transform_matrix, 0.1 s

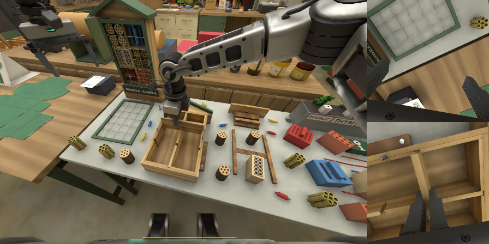R 430 24 90, 0 0 -100, 97 -23 0, 7. L 532 361 254, 0 -1 -100, -60 80 0, 110. Base. Head 0 49. Camera 118 0 442, 66 0 -75, 0 -100 0
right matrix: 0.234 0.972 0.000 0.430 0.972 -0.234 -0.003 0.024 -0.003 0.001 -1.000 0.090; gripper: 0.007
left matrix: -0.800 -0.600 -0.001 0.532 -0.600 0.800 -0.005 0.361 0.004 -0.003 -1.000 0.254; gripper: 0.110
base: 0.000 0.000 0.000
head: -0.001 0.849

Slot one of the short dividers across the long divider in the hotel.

right matrix: 0.235 0.972 0.000 0.430 0.972 -0.235 -0.003 0.024 -0.003 0.000 -1.000 0.085; gripper: 0.000
head: -0.001 0.847
